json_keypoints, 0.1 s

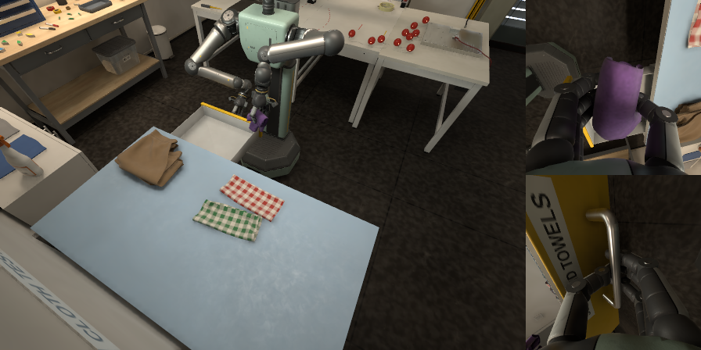R 334 -97 699, 73 1 -68, -68 -1 -73, 0, tips 0 -2 142, 23 -2 144, 0 10 147, -23 -2 144. L 530 210 973, 17 -3 -99, 97 -17 17, 24, tips 0 26 144, 23 -16 147, 0 -16 146, -23 -16 147. Base. Camera 1394 723 1824, -52 -29 -80, -49 87 0
{"right": {"points": [246.1, -97.6, 780.5, 341.0, -96.9, 706.3, 327.4, -97.0, 691.6], "thumb": [0.0, -1.8, 142.2], "index": [23.0, -2.1, 143.8], "middle": [0.0, 9.7, 146.7], "ring": [-23.0, -2.4, 143.8]}, "left": {"points": [509.5, 213.1, 1091.0, 550.8, 206.0, 976.5, 508.6, 213.6, 969.1], "thumb": [0.0, 25.6, 144.4], "index": [23.0, -15.8, 146.8], "middle": [0.0, -15.6, 146.5], "ring": [-23.0, -16.1, 146.9]}, "base": [0.0, 0.0, 0.000]}

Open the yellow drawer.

{"right": {"points": [246.2, -97.8, 780.2, 340.9, -97.0, 705.8, 327.1, -97.2, 691.0], "thumb": [0.0, 15.7, 130.7], "index": [23.0, -9.0, 140.4], "middle": [0.0, -6.0, 140.2], "ring": [-23.0, -10.4, 139.7]}, "left": {"points": [509.0, 213.2, 1091.4, 549.5, 206.2, 976.7, 509.1, 213.5, 969.6], "thumb": [0.0, 24.8, 144.1], "index": [23.0, -15.3, 146.8], "middle": [0.0, -15.2, 145.5], "ring": [-23.0, -15.6, 146.9]}, "base": [0.1, 0.1, 0.000]}
